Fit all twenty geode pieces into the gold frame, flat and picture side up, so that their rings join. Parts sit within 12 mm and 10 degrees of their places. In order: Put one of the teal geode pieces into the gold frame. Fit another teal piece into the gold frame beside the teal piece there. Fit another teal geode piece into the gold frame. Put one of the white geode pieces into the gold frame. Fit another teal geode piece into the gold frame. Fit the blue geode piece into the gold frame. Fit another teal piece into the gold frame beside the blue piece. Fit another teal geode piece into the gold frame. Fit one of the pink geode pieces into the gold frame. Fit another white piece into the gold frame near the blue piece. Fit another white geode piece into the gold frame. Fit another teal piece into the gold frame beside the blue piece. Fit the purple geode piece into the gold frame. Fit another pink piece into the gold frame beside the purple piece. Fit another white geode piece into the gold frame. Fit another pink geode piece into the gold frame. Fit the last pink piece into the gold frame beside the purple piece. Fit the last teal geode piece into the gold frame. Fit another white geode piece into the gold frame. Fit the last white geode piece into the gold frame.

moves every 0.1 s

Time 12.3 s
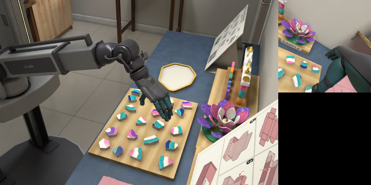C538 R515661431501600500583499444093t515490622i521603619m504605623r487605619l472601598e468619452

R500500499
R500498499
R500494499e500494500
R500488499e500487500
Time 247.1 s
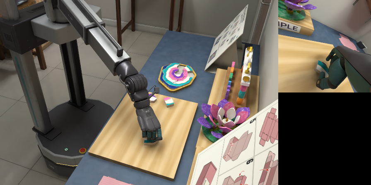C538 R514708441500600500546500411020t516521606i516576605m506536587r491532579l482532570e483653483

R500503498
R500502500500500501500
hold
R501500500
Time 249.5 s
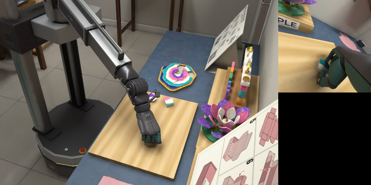C538 R514712440500600500543500410011t517525604i517569605m507534583r492531576l483531567e484656483

R500501500t501507498i501494498m500498496r500499496l502500496
Rm500498496r500499496l501499496
Rm500499496r500499496l501499496
Rm500499496r500499496l500499496
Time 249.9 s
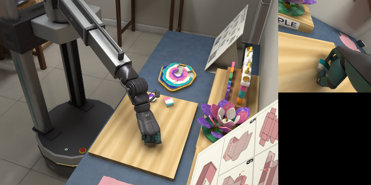C538 R513712440500600500543500410010t517526604i518569605m507533578r492530572l484530562e484656483

Rm500499496r500499496
R500500500m500499496r500499496l500500497
R500498500m500499496r500499496
R501494501
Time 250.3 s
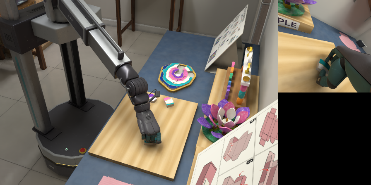C538 R513711440500600500543500410009t518526604i517570605m507531574r492528567l483530558e484656483

R504490506500498500500i501493498m500500497r500500496l500501499
R508487514500496500500
R513486527500493500500
R518487538500490500500m500501498r500501497l501500500
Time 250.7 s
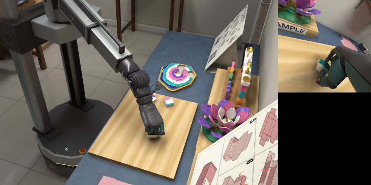C538 R517706448500600499550500413010t518526604i517570605m507532571r492528565l483531557e485652488

R522491546500488500500
R524495548501487500500
R525498550501487499500
R525500550501487499500
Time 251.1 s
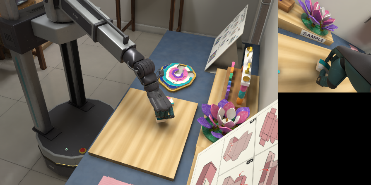C538 R526704466500600500563500422010t518526604i517570605m507532570r492529564l483531556e489649503

R524501550500487500500
R524500550501487500500
R524500550501486500500
R524500550501486499500
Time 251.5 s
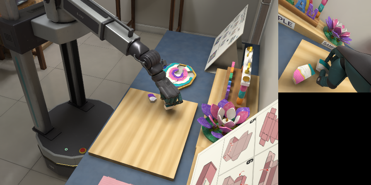C538 R537704490500600499578499438010t518526604i517570605m507532570r492529564l483531556e494649518

R524501549501487499500
R524501549501487500500
R525501550501487500500
R524500550501487500500
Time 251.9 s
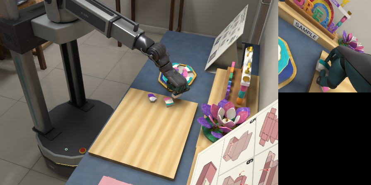C538 R547704511500600499589500454010t518526604i517570605m507532570r492529564l483531556e500649532

R524500550501487499500
R524500550501486499500
R524500550501486500500
R524500549500487500500
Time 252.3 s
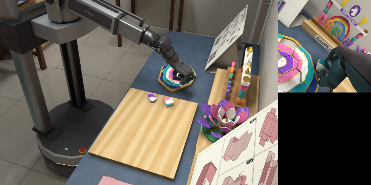C538 R557704533500600500596500472010t518526604i517570605m507532570r492529564l483531556e506649546

R525501549500487499500
R525502549501487499500
R524504548501487500500
R522507546501487500500
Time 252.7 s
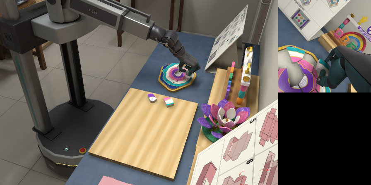C538 R567705553501600499599499490010t518526604i517570605m507532570r492529564l483531556e515649559

R518509537501490500500
R513509527501493500500
R508508515501496500500
R503506505501498499500
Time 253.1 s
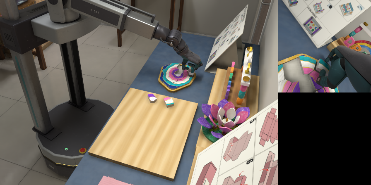C538 R572709564501600500600499499010t518526604i517570605m507532570r492529564l483531556e520653566

R501503500
hold
hold
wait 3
R499500498
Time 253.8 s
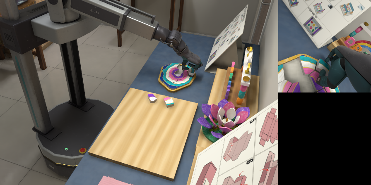C538 R572710564501600500600499499010t518526604i517570605m507532570r492529564l483531556e520653566

hold
hold
hold
R500501499501500499500
R500502498503500499500
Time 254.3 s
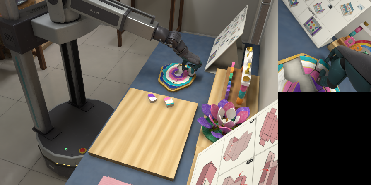C538 R572710564502600501600498499010t518526604i517570605m507532570r492529564l483531556e520654566

R499503498
R499503499t499506498i501492497
R500504499
R500504499
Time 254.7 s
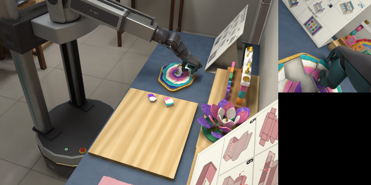C538 R572712564502600503600498499010t517526604i517569605m507532570r492529564l483531556e520655565

R500504499
R500504499
R500503498
R499503498
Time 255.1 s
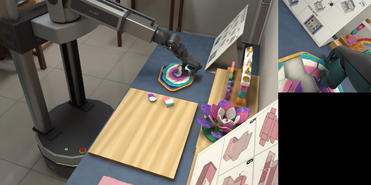C538 R572713563502600503600498499010t517526604i517569605m507532570r492529564l483531556e520657565

hold
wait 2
R500500499t500503499i501496498r500500499
Rt501500500i500499500r500500501l500500501
R500501499t500499500i500501500r499500500l499500500
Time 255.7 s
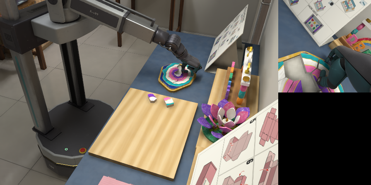C538 R572713563502600503600498499010t517526604i517569605m507532570r493529564l483531556e520657565

Rr500500499l500500499
R500500499t499498500i500502500r500500499l501500500
Rt499496501i499505500m500501508r500501504l500500502
Rt499496501i499505500m500502509r499501506l500500509
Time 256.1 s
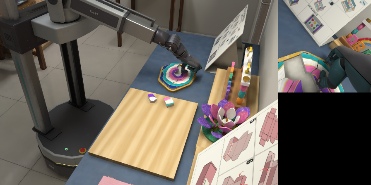C538 R572714563502600503600498499014t517523605i517572605m507532571r492529565l483531556e520657565

Rt500497501m500502509
Rm500503508r500499507l500501509
Rm500502507r500500506l500501505
Rt500499500i500501500m500502506l500502504
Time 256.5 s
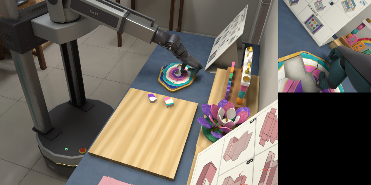C538 R572714563502600503600498499020t516521606i517575605m507535583r492529574l482531566e520657565

R499497497500503500500l500501502
R497494494500507500500r500501502l500501502
R494490488500514500500l500501502
R491487482500522500500m500500501r500501501
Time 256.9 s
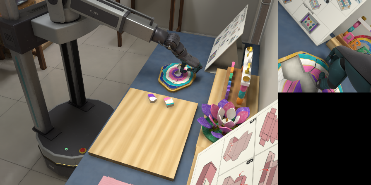C538 R570712561502600502599498489022t516520606i517576605m507536586r492530577l482532569e518655565

R488487477500529501500l500500502
R486488474500533501500l500500501
R485492473500535501500
R485496472500536501500l500500501
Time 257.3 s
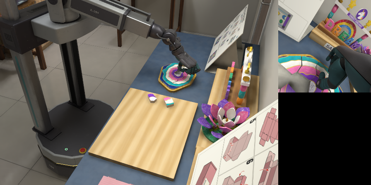C538 R565707551502600503585499447022t516520606i517576605m507536587r492531578l482533570e515651567

R486499472500536501500
R486500472499536502500
R485500473499536502500
R485499472499536502500
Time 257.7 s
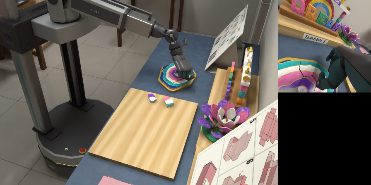C538 R559707541502600502553501415022t516520606i517576605m507536587r492531578l482532570e518651567

R486499472500536501500
R486500472500537501500
R485501472499536502500
R485501472499536502500
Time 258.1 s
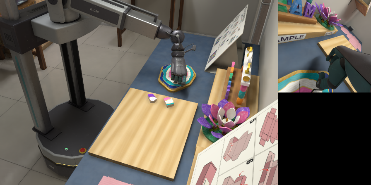C538 R552707529502600501498501400022t516520606i517576605m507536587r492531578l482532570e525651562

R485500472500536502500
R485500473500536501500
R485500473500536501500
R485500472500536502500
